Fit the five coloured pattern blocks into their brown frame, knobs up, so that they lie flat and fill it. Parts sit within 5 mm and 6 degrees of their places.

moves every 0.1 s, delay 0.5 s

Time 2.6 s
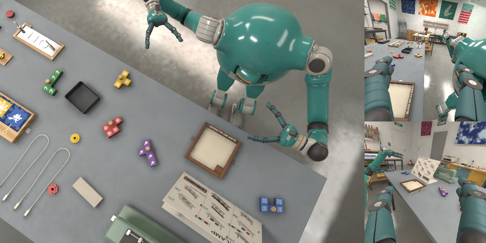C574 R481751410528507404406484472126t500425646i512574647m488574647e508805482 L578750319415507552551492586126t500575645i512426647m488426647e661802326

hold
R500497501e495502494 L500496501
R501489502499500500500e488503484 L501486502499500500500e502485501
R501480502498500501500e483499477 L501477502498500500500e503474503
R501475501e481492478 L500472501e503468505
R500474501e480487480 L500473501500500500500e503468506
R500477501e483487482 L500477501e503471509
R500482499e487488482 L500484499e503474512
R499490497502500499500e492491482 L499494497501500500500e503479516
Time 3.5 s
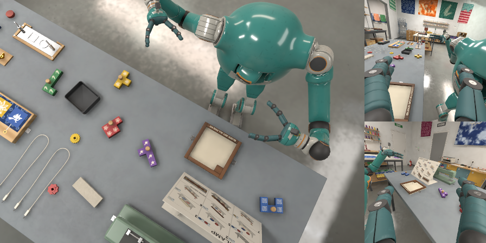C574 R481749411528506404406483472126t500425646i512574647m488574647e505806479 L578747320415508552551493586126t500575645i512426647m488426647e661800325

R498498497e495496487 L499504496502500500500
R499502498e498500494 L499506497
Re499501499 L499504498501500499500
hold
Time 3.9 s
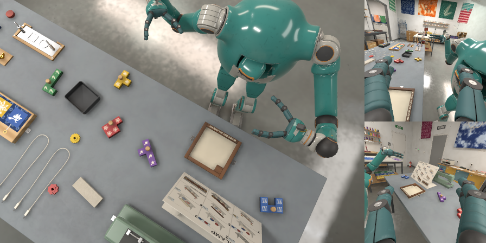C574 R482736411528505404406482472126t500425646i512574647m488574647e497801470 L578733321415508552551494586126t500575645i512426647m488426647e662785328

hold
R488502496503505501500t500506500i500494500m500494500 L506500500497495495500t500494500i500506500m500506500
R476506491507510501500t500512500i500488500m500488500 L512501498494491490500t500488500i500512500m500512500
R470508488509513501500i500489500m500489500 L514501498493490488500t500488500i500512500m500512500
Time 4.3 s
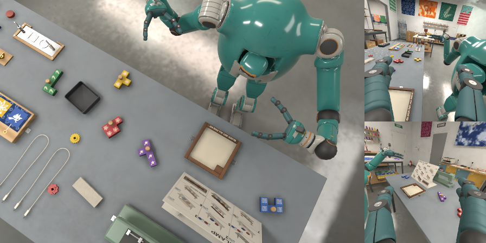C574 R481736410528507404406484471126t500425646i512574647m488574647e495799464 L578735319415507552551492585126t500575645i512426647m488426647e663781333

R466510486509515501500t500510499i500490499m500490499 L514503498493489487500t500490500i500511500m500511500
R465512484510516500500t500507500i500489500m500489500 L514504497494488486500t500493500i500511500m500511500
R466513482510516500500t500506500i500489500m500489500 L514505497495488486500t500495500i500511500m500511500
R468514480510516499500t500505500i500488500m500488500 L514505498495489486500t500495500i500511500m500511500
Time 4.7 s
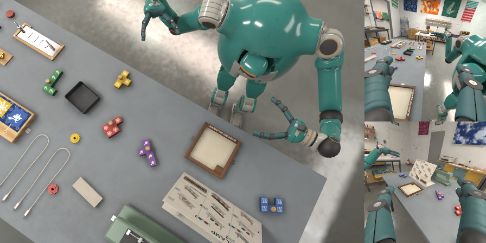C574 R477736409523510403404484476125t500428646i512570647m488570647e494799464 L579734319413513547547492588125t500572646i512429647m488429647e665780332

R470515479510516499500t500506500i500489500m500489500 L513506498495489485500t500494500i500511500m500511500
R471516477510516498500t500507500i500489500m500489500 L513506497496489485500t500493500i500511500m500511500
R472517475509515497500t500508500i500488500m500488500 L513506497497489485500t500492500i500511500m500511500
R474518474509516497500t500509500i500488500m500488500e487494491 L512507498497489485500t500491500i500512500m500512500
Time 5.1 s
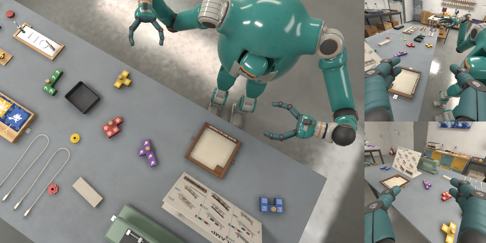C574 R462742402501525403401486495098t500441646i512556647m488556647e490795466 L586736317411535530529493595098t500559646i512444647m488444647e676772331

R475518473509516497500t500509500i500488500m500488500e484493488 L512507498498488484500t500491500i500512500m500512500
R476518472509516496500t500509500i500488500m500488500e482491487 L512507497499488484500t500491500i500512500m500512500
R476519471509516495500t500509500i500495500m500495500e481489485 L512507497499489485500t500492500i500505500m500505500
R477518471508515494500t500511500i500494500m500494500e480488481 L511507498500489485500t500489500i500506500m500506500
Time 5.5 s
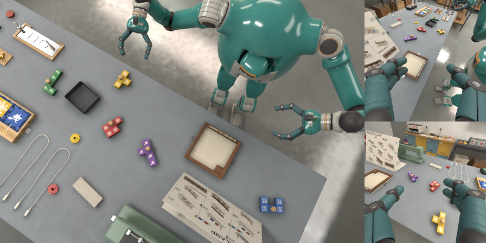C574 R449749392481540410402487516078t500448646i512543647m488543647e486792466 L592740316418556512511495599078t500552646i512457647m488457647e686763331

R478519470508515494500t500512500e479488477 L511509497501489485500t500488500
R480520469507516493500t500505500i500499500m500499500e479488473 L510509497501489485500t500488500
R481519468507516493500t500508498i500492498m500492498e481488470 L510508497501489486500t500493498i500508498m500508498
R482519467506515493500t500504500i500499500m500499500e481484470 L511509497501492489500t500496500i500501500m500501500
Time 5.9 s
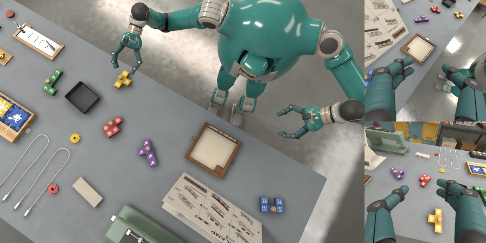C574 R437758380464553424408489536054t500458646i512529647m488529647e480789462 L597743314432573497492497600055t500542646i512470647m488470647e691752330

R484519467506515492500t500509498i500494498m500494498e479477475 L511510497501496494500t500498500
R487523467506515491500t500517495i500489497m500489497e479472477 L507508498
R488521466505515492500t500500501i500502500m500502500e480470475 L502501500500500499500
R488523467504515491500t500496502e486476468 L500500500
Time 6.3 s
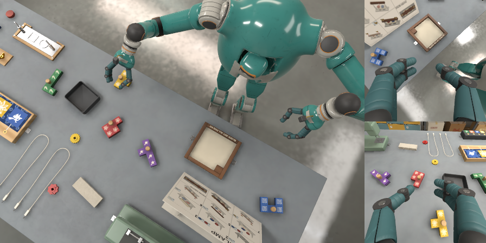C574 R428767367454566441418493556040t500469646i512526647m488526647e471784452 L603747313452587488474499597038t500529646i512474647m488474647e691743328

R489525467503515490500i500508502m500508502e491482463
R491524469502514491500e495487463 L500499500
R494527474503513492500e499492466
R496525481502510494500t500499500e500494476
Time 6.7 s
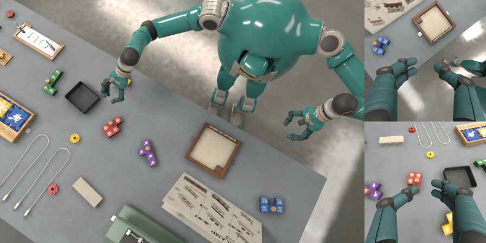C574 R421776353450576459432495573019t500482643i512517645m488517645e462774440 L607751312460590486468500595034t500526646i512476647m488476647e691740328

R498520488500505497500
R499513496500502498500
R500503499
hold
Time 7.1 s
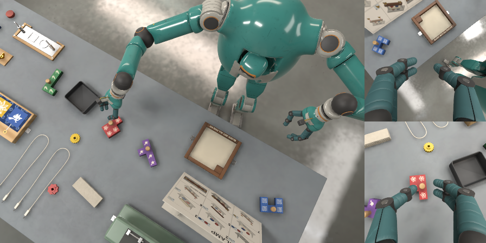C574 R417788339454585475449499586032t500475646i512524646m488524646e457765424 L607751312460591486468500595034t500526646i512475647m488475647e691740328

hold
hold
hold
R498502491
